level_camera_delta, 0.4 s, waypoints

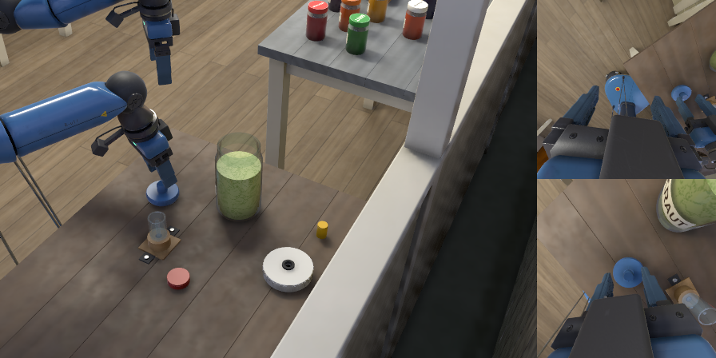R -190 852 978, 20 97 15, 60 0 -80, 52. L -212 734 1196, 0 100 0, 29 0 -96, 94. Base. Camera 916, 2 66 75, 100 -3 0

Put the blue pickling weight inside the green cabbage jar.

R500528498500499500460 L500500500 B500500500
